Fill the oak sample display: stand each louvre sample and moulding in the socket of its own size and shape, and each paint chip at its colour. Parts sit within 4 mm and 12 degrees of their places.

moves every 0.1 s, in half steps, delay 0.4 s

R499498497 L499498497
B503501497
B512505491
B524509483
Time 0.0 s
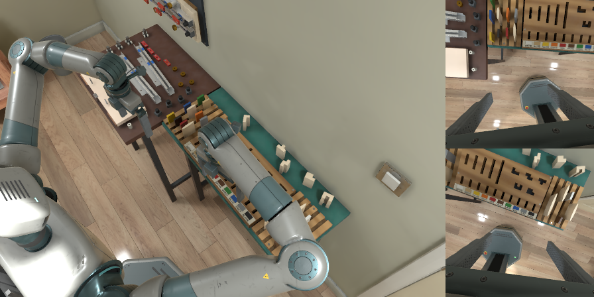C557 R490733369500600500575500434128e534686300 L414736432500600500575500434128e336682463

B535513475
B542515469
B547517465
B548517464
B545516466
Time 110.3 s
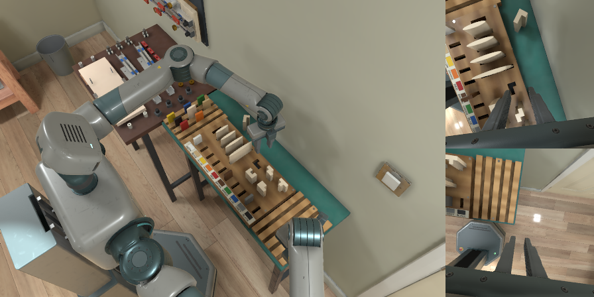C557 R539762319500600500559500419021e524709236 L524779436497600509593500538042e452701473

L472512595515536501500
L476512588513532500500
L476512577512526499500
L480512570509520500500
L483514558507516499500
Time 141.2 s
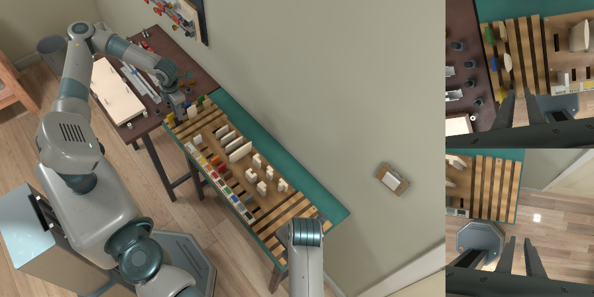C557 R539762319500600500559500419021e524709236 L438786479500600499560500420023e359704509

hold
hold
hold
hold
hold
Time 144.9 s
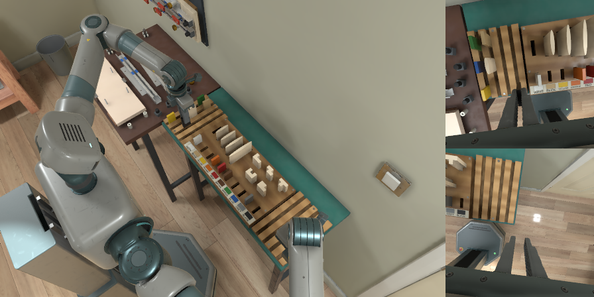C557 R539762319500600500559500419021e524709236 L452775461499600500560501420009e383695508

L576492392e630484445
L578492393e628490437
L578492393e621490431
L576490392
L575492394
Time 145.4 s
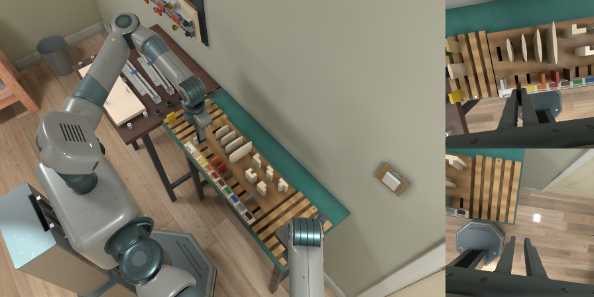C557 R539762318500600500559500419021e524709236 L469773438499600500560501420009e413691500

L575492394
L577492395
L575492394e590496408
L575494394
L573498398
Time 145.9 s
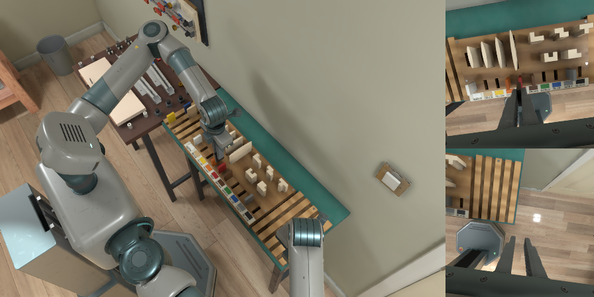C557 R539762318500600500559500419021e524709236 L487771415499600500560501420009e439689483

L569506402
L563516410
L555526422
L547534434
L538542447
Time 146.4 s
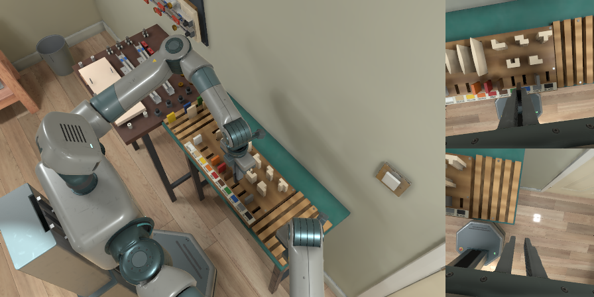C557 R539762318500600500559500419021e524709236 L504771393499600500560501420009e458690462

L530548461
L519548474
L510546483
L504538491
L501532494
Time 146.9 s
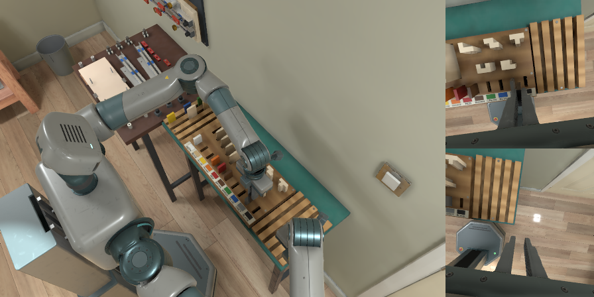C557 R539762318500600500559500419021e524709236 L515779379499600500560501420009e468696448

L499522497
L498514499
hold
hold
hold
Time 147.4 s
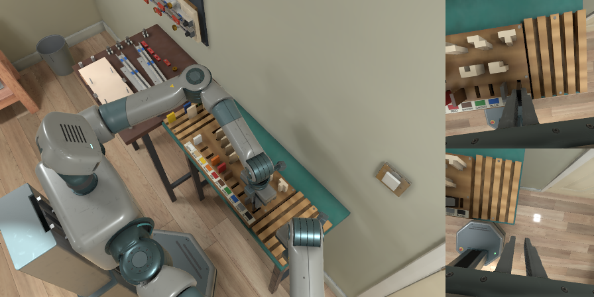C557 R539762318500600500559500419021e524709236 L517787376499600500560500420009e470702445

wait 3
L495498502
hold
hold
L497498501
hold
hold
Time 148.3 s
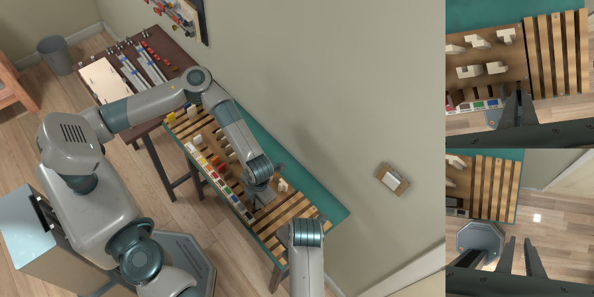C557 R539762318500600500559500419021e524709236 L516788376500600500560500420009e470703445

L497500501
L497506501
L496510500
L496512500
L496512500
L497512501
L497512501
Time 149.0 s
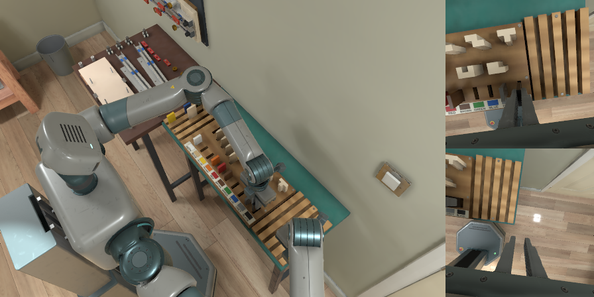C557 R539762318500600500559500419021e524709236 L516789376499600500560500420009e470703445

L497512501
L497512501
L498512499
L498512499
L496512500
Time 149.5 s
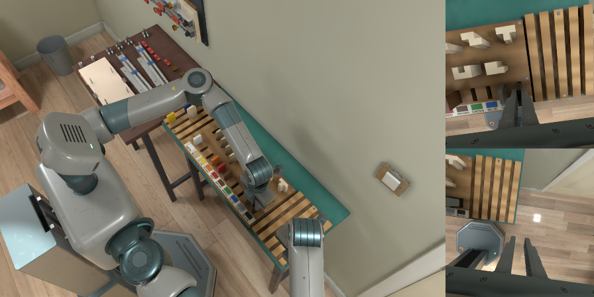C557 R539762318500600500559500419021e524709236 L516792376499600500560500420009e470705445

L497512501
L497512501e503506495
L497508501e503502495
hold
L497500501
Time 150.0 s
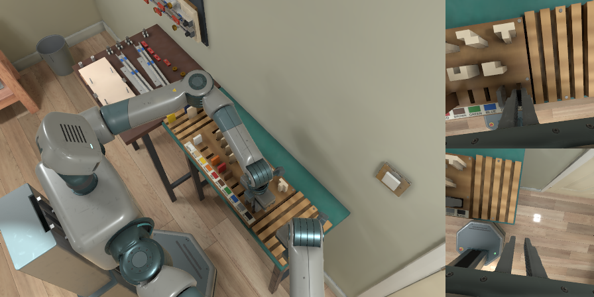C557 R539762318500600500559500419021e524709236 L516796376499600500560500420009e470707445

hold
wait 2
L497496501500500500515
L497494501
L497484501
L497472501
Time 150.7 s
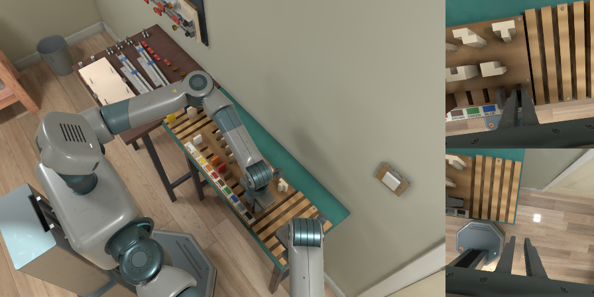C557 R539762318500600500559500419021e524708236 L516797376500600500560500420009e470707445

L493446506
L489424515
L474418541
L460426570
L445446596
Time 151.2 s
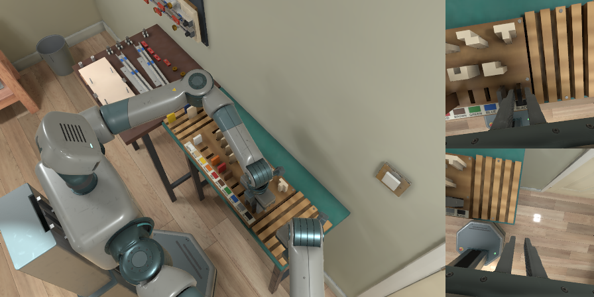C557 R539762318500600500559500419021e524708236 L516793377499600500560500420024e470704445

L439462610
L434478615
L433488617e424488599
L433496617e419492596
L433498617e414496592
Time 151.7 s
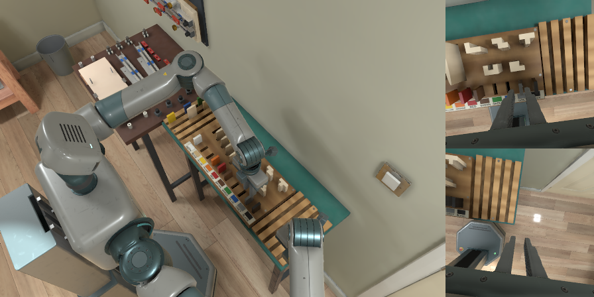C557 R539762319500600500559500419021e524708236 L508779391500600500560500420024e460695461

L432500618e409500589
L432502618e401500588
L432502618
L432500618
L432500618
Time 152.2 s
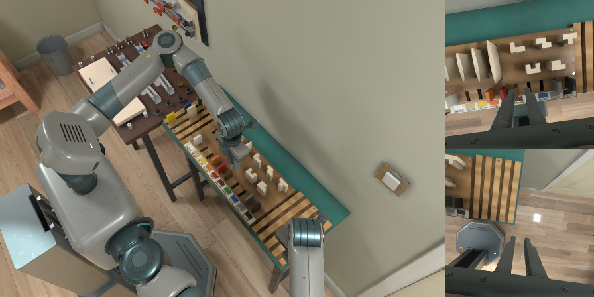C557 R539762318500600500559500419021e524709236 L494778417500600500560500420024e442693482

L432500618
L433502617e384508558
L433502617e383508551
L433502617e382506543
L434502615e388510535
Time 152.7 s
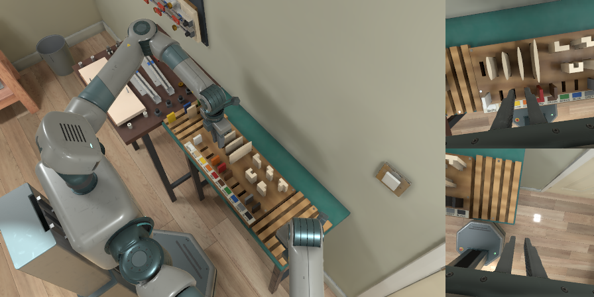C557 R539762318500600500559500419021e524709236 L480778442500600500560500420024e417695498

L438502608e393512529
L443502601e403514522
L447504592e415510515
L453506584
L458508575
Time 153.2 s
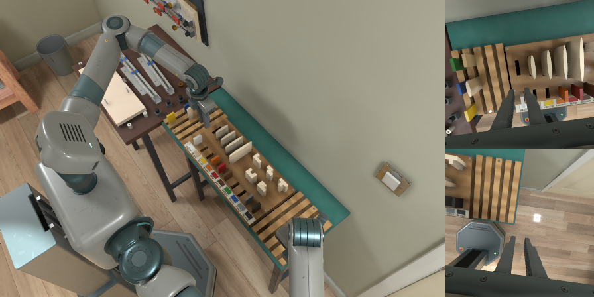C557 R539762318500600500559500419021e524709236 L466779467500600499559500420024e392696507

L462508566
L466510557
L471512546
L478512536
L483514527
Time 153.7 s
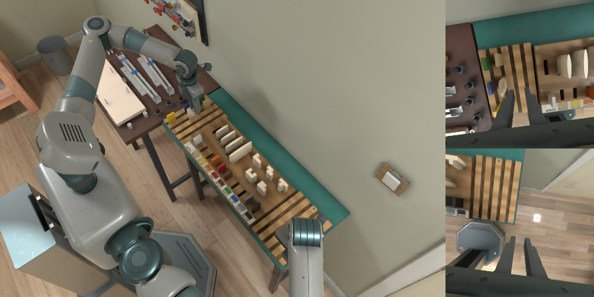C557 R539762319500600500559500419021e524709236 L456780485500600499560500420024e375699509

L490512517501500498500
L494510508
hold
hold
hold
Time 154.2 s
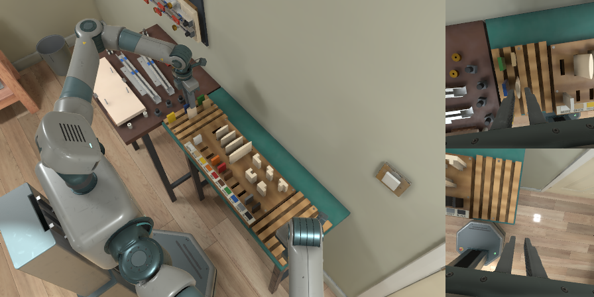C557 R539762319500600500559500419021e524709236 L451783492500600500560500420024e369702510

hold
hold
L498500499
L499500497
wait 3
L498512499
L497528501500498500500
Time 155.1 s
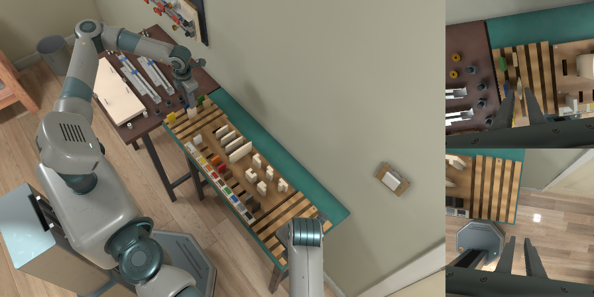C557 R539762319500600500559500419021e524709236 L451784493500600500559500420024e369702510

L496542500e511510501
L497546501e511510501
L498540499e511512501
L498530499
L498516499
hold
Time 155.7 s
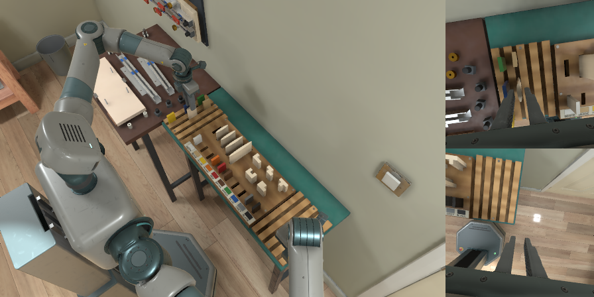C557 R539762319500600500559500419021e524709236 L451789493500600500560500420024e370704510

hold
hold
L498498499500500500476
hold
hold
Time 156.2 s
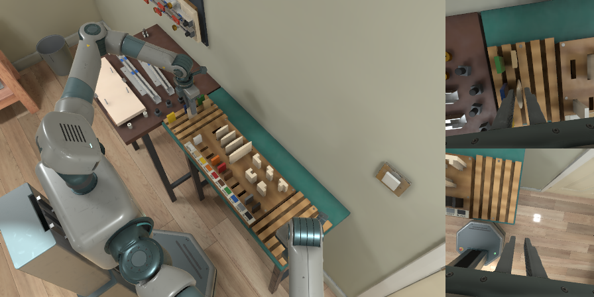C557 R539762319500600500559500419021e524709236 L451795493500600500560500420024e370706510

hold
L498496499
L498484499
L501468498
L510448487
L525434474
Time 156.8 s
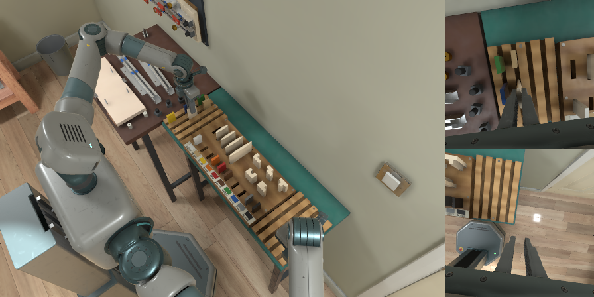C557 R539762319500600500559500419021e524709236 L451795493500600500560500420010e370706510

L548438454
L569452440
L577472431e601478488
L577484432500502500500e600484486
L569492438e590486483
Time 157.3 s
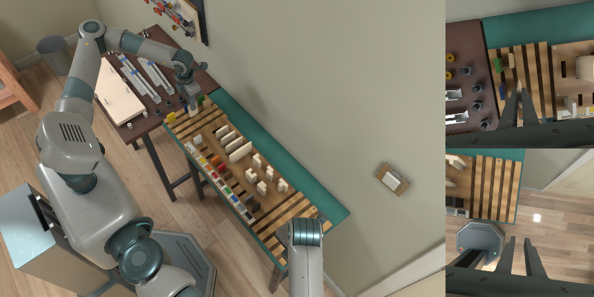C557 R539761319500600500559500419021e524709236 L455784489500600500560500420010e374701510

L560498444
L549504453
L542508463
L532514471
L521516479
